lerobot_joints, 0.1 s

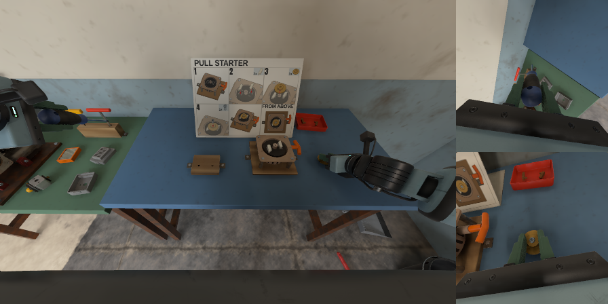R joints 86 75 -79 119 -155 45 67, 554 -369 28, 76 4 -65, 5 -100 1, 23. L joints 143 85 -95 136 61 -76 154, 488 382 256, 75 11 -65, -64 -12 -76, 33. Torso joints 375. Base. Head 0 50. Camera 203 0 472, 64 0 -76, 0 -100 0
{"right_j1.pos": 85.7, "right_j2.pos": 75.2, "right_j3.pos": -78.6, "right_j4.pos": 119.1, "right_j5.pos": -154.7, "right_j6.pos": 45.2, "right_j7.pos": 67.0, "right_grip.pos": 21, "left_j1.pos": 142.7, "left_j2.pos": 84.7, "left_j3.pos": -95.5, "left_j4.pos": 136.3, "left_j5.pos": 61.0, "left_j6.pos": -76.2, "left_j7.pos": 154.0, "left_grip.pos": 30, "t1.pos": 374.8, "forward.pos": 0.0, "left.pos": 0.0, "turn_left.pos": 0.0, "pan.pos": -0.1, "tilt.pos": 49.9}

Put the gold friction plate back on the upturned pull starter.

{"right_j1.pos": 89.8, "right_j2.pos": 76.7, "right_j3.pos": -76.7, "right_j4.pos": 121.0, "right_j5.pos": -146.0, "right_j6.pos": 47.2, "right_j7.pos": 60.3, "right_grip.pos": 16, "left_j1.pos": 142.8, "left_j2.pos": 84.7, "left_j3.pos": -95.5, "left_j4.pos": 136.3, "left_j5.pos": 60.9, "left_j6.pos": -76.2, "left_j7.pos": 154.0, "left_grip.pos": 22, "t1.pos": 374.9, "forward.pos": 0.0, "left.pos": -0.2, "turn_left.pos": 0.0, "pan.pos": 0.0, "tilt.pos": 49.8}
